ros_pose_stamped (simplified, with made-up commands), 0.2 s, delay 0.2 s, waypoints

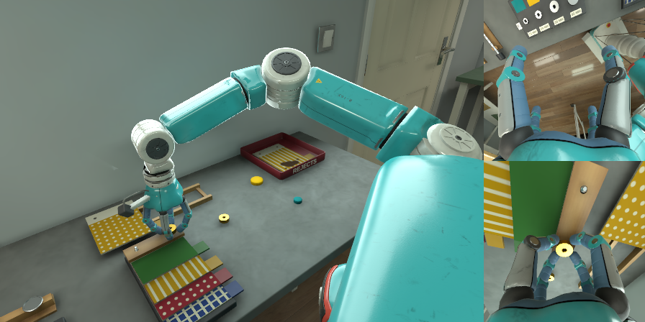R 523 -81 54, 0 0 -100, 59 -81 0, 28, tips 0 -20 124, 20 0 123, 0 21 123, -20 0 123. L 429 358 320, 0 0 -100, 0 -100 0, 126, tips 0 73 123, 73 0 123, 0 -73 123, -73 0 123. Base. Camera 118 292 519, 43 -75 -50, -88 -48 -4
right_pose: {position: {x: 0.5228, y: -0.0811, z: 0.0539}, orientation: {x: -0.951, y: -0.310, z: -0.001, w: 0.002}}
right_gripper: {position: 0.0276}
right_thumb: {thumb_x: 0.0000, thumb_y: -0.0198, thumb_z: 0.1239}
right_index: {index_x: 0.0203, index_y: 0.0000, index_z: 0.1229}
right_middle: {middle_x: 0.0000, middle_y: 0.0212, middle_z: 0.1231}
right_ring: {ring_x: -0.0201, ring_y: 0.0000, ring_z: 0.1233}
left_pose: {position: {x: 0.4286, y: 0.3579, z: 0.3204}, orientation: {x: -1.000, y: 0.000, z: 0.001, w: 0.001}}
left_gripper: {position: 0.1261}
left_thumb: {thumb_x: 0.0000, thumb_y: 0.0727, thumb_z: 0.1231}
left_index: {index_x: 0.0728, index_y: 0.0000, index_z: 0.1231}
left_middle: {middle_x: 0.0000, middle_y: -0.0728, middle_z: 0.1231}
left_ring: {ring_x: -0.0728, ring_y: 0.0000, ring_z: 0.1231}
base: {forward: 0.0000, left: 0.0000, turn_left: 0.000}

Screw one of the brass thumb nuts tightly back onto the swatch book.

right_pose: {position: {x: 0.5225, y: -0.0817, z: 0.0543}, orientation: {x: -0.729, y: -0.685, z: -0.002, w: 0.001}}
right_gripper: {position: 0.0305}
right_thumb: {thumb_x: 0.0000, thumb_y: -0.0231, thumb_z: 0.1230}
right_index: {index_x: 0.0223, index_y: 0.0000, index_z: 0.1230}
right_middle: {middle_x: 0.0000, middle_y: 0.0216, middle_z: 0.1231}
right_ring: {ring_x: -0.0220, ring_y: 0.0000, ring_z: 0.1229}
left_pose: {position: {x: 0.4291, y: 0.3573, z: 0.3196}, orientation: {x: -1.000, y: 0.000, z: 0.000, w: 0.000}}
